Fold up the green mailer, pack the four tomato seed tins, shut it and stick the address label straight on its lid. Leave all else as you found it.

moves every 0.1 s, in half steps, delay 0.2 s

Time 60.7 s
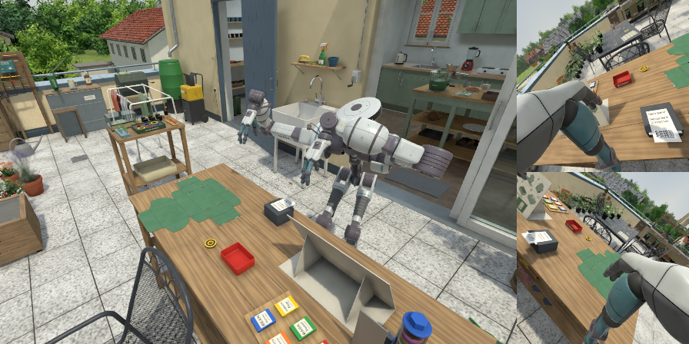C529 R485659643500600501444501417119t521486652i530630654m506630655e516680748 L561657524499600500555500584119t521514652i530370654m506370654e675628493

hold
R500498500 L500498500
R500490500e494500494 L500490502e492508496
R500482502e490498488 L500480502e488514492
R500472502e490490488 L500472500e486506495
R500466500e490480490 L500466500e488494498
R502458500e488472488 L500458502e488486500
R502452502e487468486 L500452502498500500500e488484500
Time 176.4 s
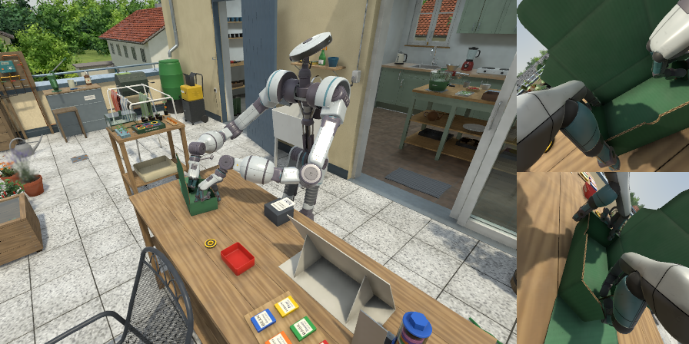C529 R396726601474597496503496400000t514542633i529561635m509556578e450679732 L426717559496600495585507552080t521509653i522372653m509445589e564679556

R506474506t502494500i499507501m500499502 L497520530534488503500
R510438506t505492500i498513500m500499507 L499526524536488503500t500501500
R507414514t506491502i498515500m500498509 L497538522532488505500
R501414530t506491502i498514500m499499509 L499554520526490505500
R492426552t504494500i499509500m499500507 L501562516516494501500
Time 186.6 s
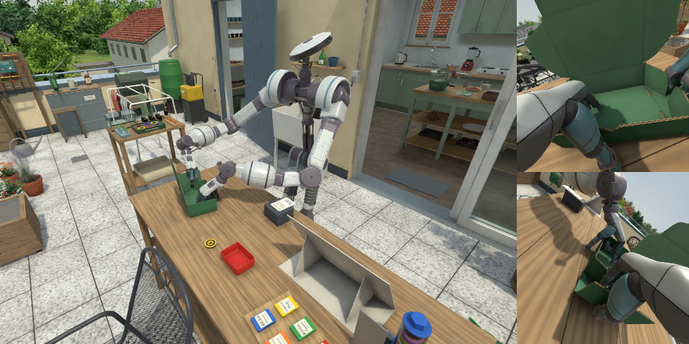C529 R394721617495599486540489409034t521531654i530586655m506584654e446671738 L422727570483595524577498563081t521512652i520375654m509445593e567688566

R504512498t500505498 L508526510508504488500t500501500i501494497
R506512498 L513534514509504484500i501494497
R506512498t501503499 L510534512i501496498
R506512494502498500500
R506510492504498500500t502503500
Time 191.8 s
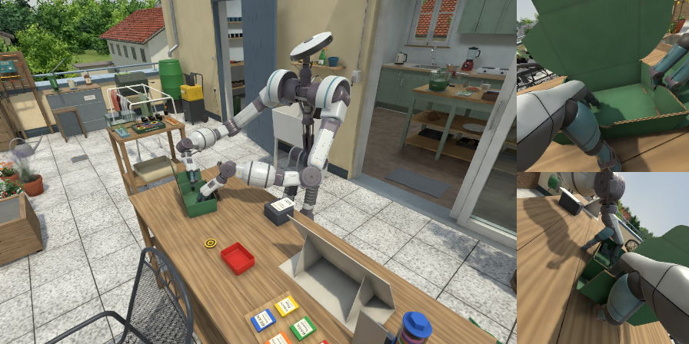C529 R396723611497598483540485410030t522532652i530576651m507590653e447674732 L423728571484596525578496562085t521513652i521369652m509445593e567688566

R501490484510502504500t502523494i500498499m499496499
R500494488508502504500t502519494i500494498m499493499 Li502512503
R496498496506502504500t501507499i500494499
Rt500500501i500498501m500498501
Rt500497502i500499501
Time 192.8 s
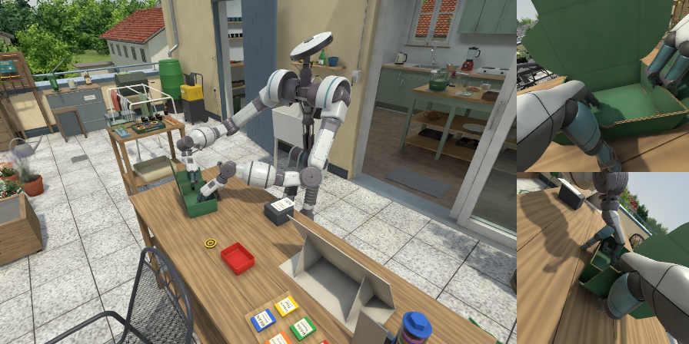C529 R397720609493599491539494408013t522544652i530573653m507583654e444672730 L424728571484596525578497563085t521513652i521369652m509445593e567688566

R492498496490498496500t500501500i500499499m500500499
R494492492484498493500t501500500i500500499m500501499
R496484488480498491500i500502500
R501482482480498489500t500499500m500503500 Li501510503
R503480478478498489500t500498500i500504500m500504500
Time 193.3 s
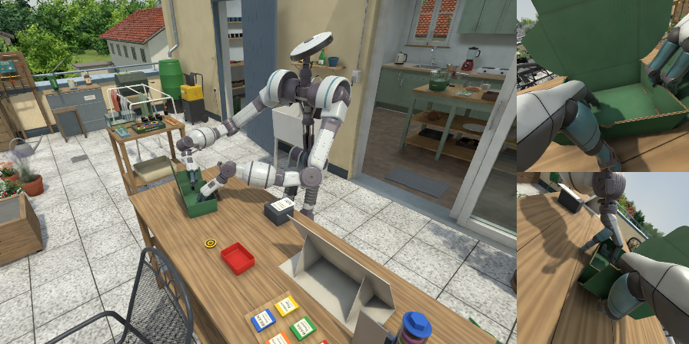C529 R397719607497598483540486410014t522543652i530573653m507582653e446674731 L423728571484596525578497563085t521513652i521369652m509445593e567688566

R505478476478498491500t499492500i500510501m500509501
R505478478478498491500t499485500i500515501m500512501
R507482480480498491500t499481500i500519501m499513501 Li502510503
R505486482482498491500t499480499i500518500m499511500
R501490486486498493500t500481499i500511500m500510500 Li502509503
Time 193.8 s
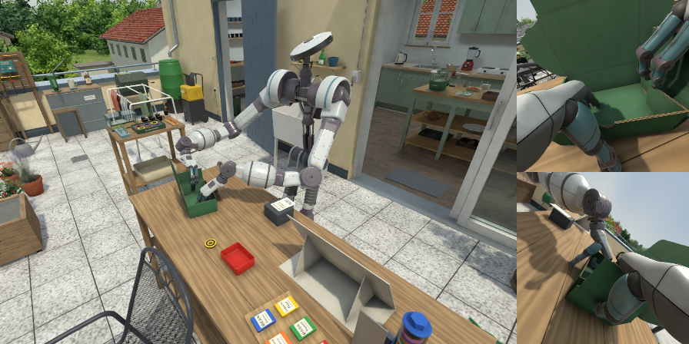C529 R400712601505593464540465415041t522529653i530587654m507594654e450678728 L423728571484596525578497563085t521513652i521369652m509445593e567688566

R500490492t500482498i500508500m500510500
R496462498504500500500t500484498i500507500m500510500
R494428504512502506500t500486499i500509500m500511500
R490408510520502509500t501489499i500510500m500511500
R491410514526502511500t501492500i500511500m500511500
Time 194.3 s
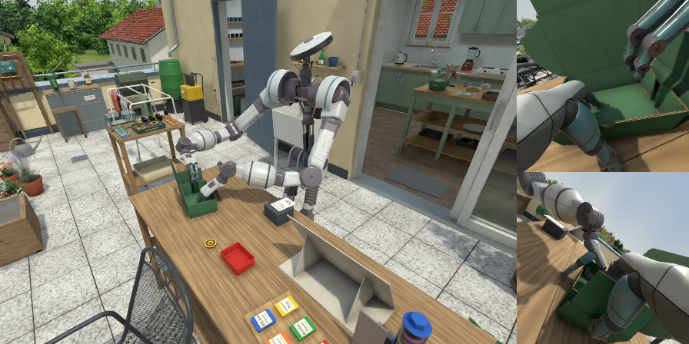C529 R401707599509590458539458418085t521501651i530604654m506609654e450679727 L424728571484596525578497563085t521513652i522369652m509445593e567688566

R489410514530504511500t500498502i500511500m500510500
R489412514531504513500t500502503i500508501m500510500
R490440510520502509500t500500502i500510500 Li501510502
Rt500496500i500508499
R496504500502500498500
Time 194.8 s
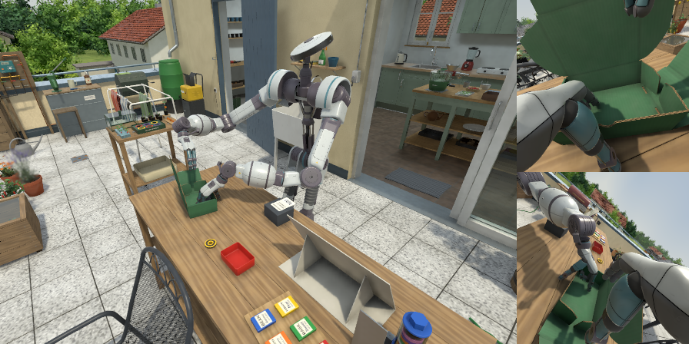C529 R399680604496598481540484410115t522490653i530623655m506628654e436660729 L424728571484596525578496563085t521513652i522369652m509445593e567688567

hold
hold
Ri499500500m500496500
Ri497500500m500472496
Ri494500499m501439476
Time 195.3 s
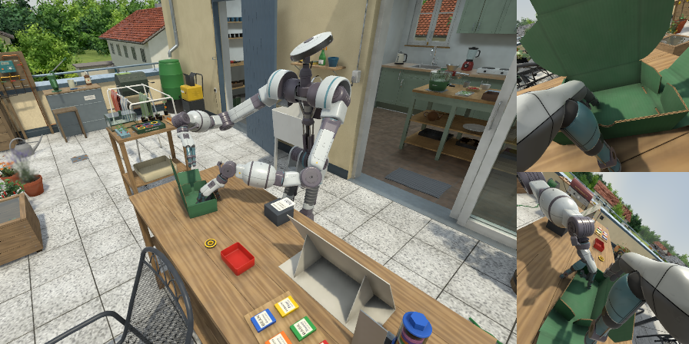C529 R398679604496598483540486409119t521486652i530630654m506630654e436660729 L424728571484596525578497563085t521513652i521369652m509445593e567688567

Ri493500499m502438452
Rm502462449
Rm502486470
hold
Rm500498494
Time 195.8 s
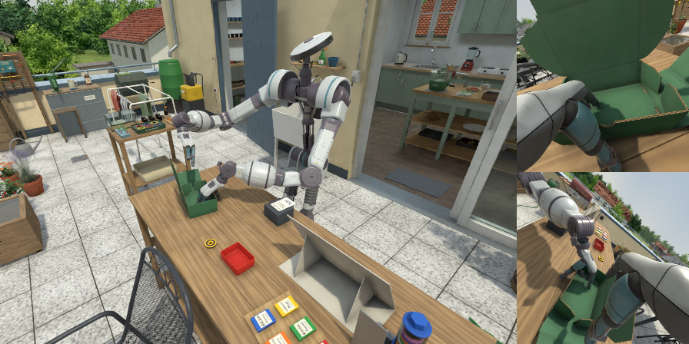C529 R398679604496598483540486409087t521486652i522629653m508558602e436660729 L424728571484596525578497563085t521513652i522369652m509445593e567688567

Rm500499495
hold
hold
hold
hold
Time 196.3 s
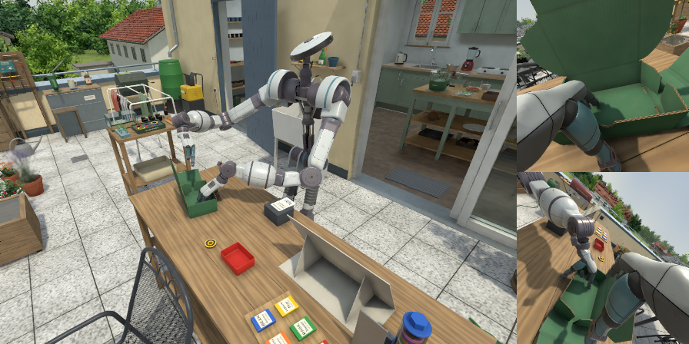C529 R398679604496598483540486409086t521486652i522629653m509554593e436660729 L424728571484596525578497563085t521513652i521369652m509445593e567688566

hold
hold
hold
hold
hold
hold
hold
hold
hold
hold
Li500509502
hold
hold
hold
Li501509502
hold
Li502509503
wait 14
R477514519496504506500t500504501i500490502
R460524542494508510500t500507502i500486502
R458530558496506508500t500509501i500485501e512492560
R464530557t500510500i500489500
R468530555t500510500i500490500
